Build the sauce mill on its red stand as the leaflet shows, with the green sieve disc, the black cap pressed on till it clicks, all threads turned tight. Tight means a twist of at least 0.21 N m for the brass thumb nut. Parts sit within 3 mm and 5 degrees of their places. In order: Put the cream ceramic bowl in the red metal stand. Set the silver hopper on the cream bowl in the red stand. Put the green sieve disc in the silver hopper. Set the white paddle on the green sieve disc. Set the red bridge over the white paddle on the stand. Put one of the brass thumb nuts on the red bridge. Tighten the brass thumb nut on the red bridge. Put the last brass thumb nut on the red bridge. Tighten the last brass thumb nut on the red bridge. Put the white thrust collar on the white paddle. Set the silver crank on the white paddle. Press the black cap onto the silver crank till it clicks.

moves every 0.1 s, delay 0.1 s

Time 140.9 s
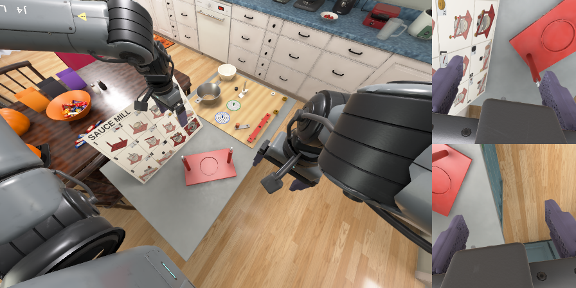C562 R536591277500600500580500439094e549490202 L459605334500600500580500439094e393518304 E538562

hold
R500498500 L500498500
R500494500e500494500 L500494500e500494500
R500488500e500487501 L500488500e500487500
R500483500e500482501 L500482500e500482500
R500478500e500480499 L500478500e500479499
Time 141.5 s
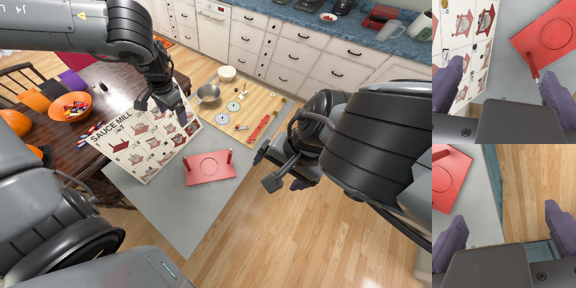C562 R536591277500600500580500439094e549491202 L459605334500600500580500439094e393519304 E538562

R500475500e499479498 L500475500e500478498
R500477500e499480499 L500477500e500479499
R500480500e500480500 L500480500e500480500
R500480500e500480500 L500481500e501480501
R500480500e500480500 L500480500e500480501
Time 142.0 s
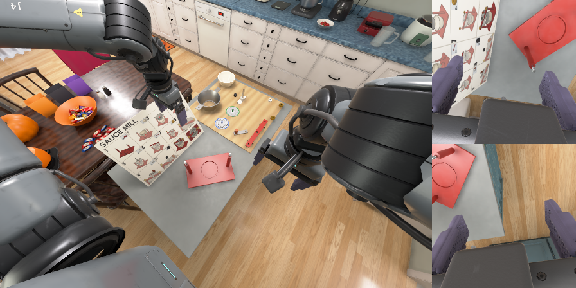C562 R536589277500600500580500440094e549491201 L459604334500600500580500439094e393519303 E538562

R500480500e500480500 L500479500e500480500
R500480500e500480500 L500480500e500480500
R500480500e500480500 L500480500e500480500
R500480500e500480500 L500480500e500480500
R500481500e500480500 L500481500e500480500
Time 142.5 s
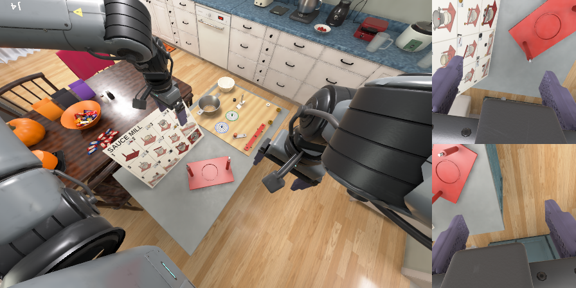C562 R536589277500600500580500439094e549491201 L459603334500600500580500439094e393519303 E538562

R500481500e500480500 L500481500e500480500
R500481500e500480501 L500481500e500480501
R500480500e500480500 L500480500e500480500
R500480500e500480500 L500480500e500480500
R500484500e501481502 L500484500e500482502
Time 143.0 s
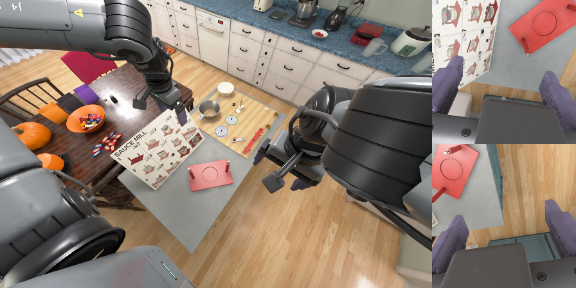C562 R536590277500600500580500439094e549491201 L459603334500600500580500439094e393519303 E538562

R500491500e502486503 L500491501e500487503
R500497500 L500497500
hold
hold
hold
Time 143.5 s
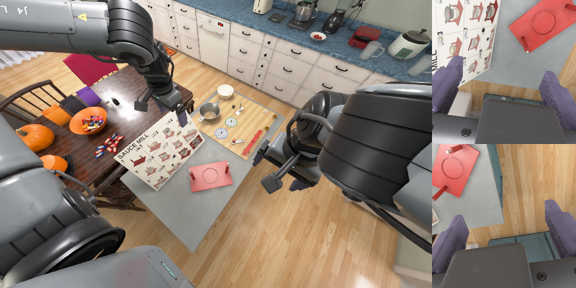C562 R536591277500600500580500439094e549490202 L459605334500600500580500439094e393518304 E538562

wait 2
B500498503
B500495508
B501492513
B501488518
B502485524
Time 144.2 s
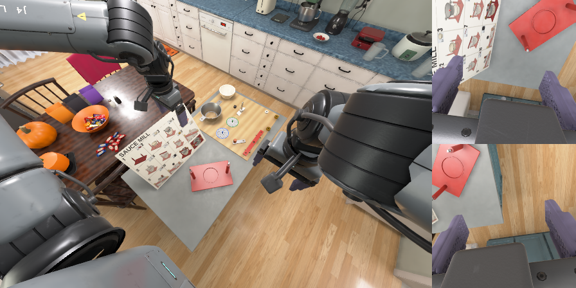C562 R536591277500600500580500439094e549490202 L459605334500600500580500439094e393518304 E538562

B502482529
B502479533
B502476538
B503473543
B504470547
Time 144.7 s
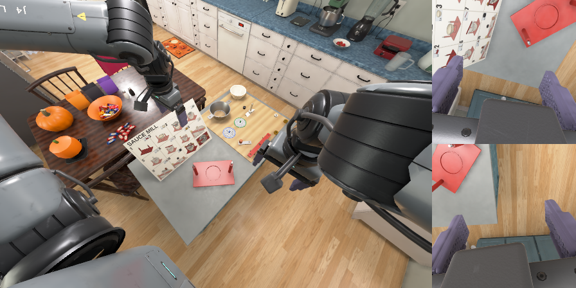C562 R536591277500600500580500439094e549490202 L459605334500600500580500439094e393518304 E538562

B504467551
B504465556
B505463559
B506460563
B506458566
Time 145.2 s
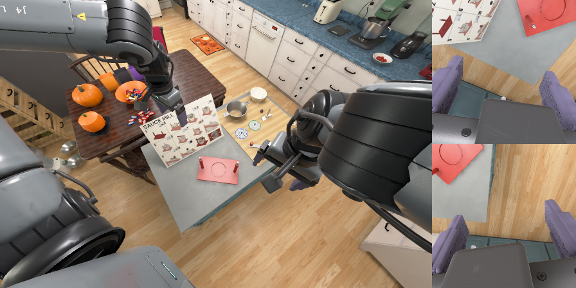C562 R536591277500600500580500439094e549490202 L459605334500600500580500439094e393518304 E538562

B506456569
B506455572
B507453575
B507452577
B507450579
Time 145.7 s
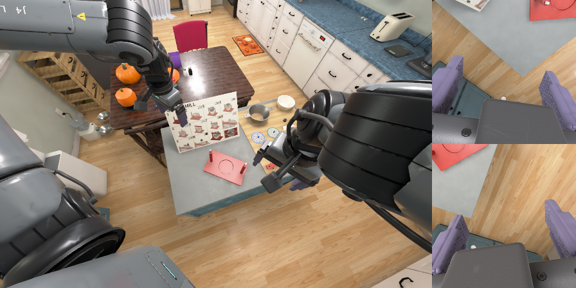C562 R536591277500600500580500439094e549490202 L459605334500600500580500439094e393518304 E538562

B508449581
B508449582
B508448583
B508447583
B508447584
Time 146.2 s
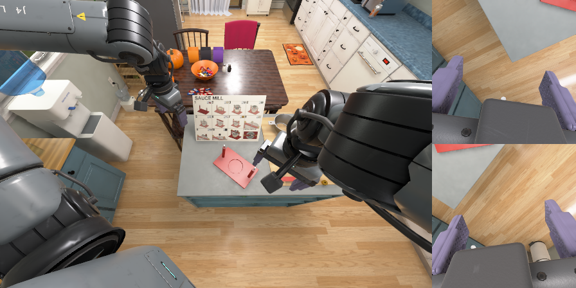C562 R536591277500600500580500439094e549490202 L459605334500600500580500439094e393518304 E538562

B508448584
R500500500 B508448584
B508447583
B508448582
B508449581
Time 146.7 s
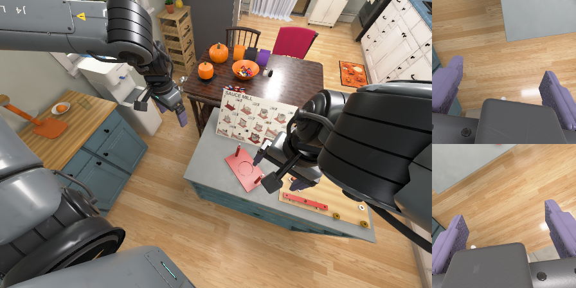C562 R536591277500600500580500439094e549490202 L459605334500600500580500439094e393518304 E538562

B507450580
B507451578
B507453575
B507454573
B506456571
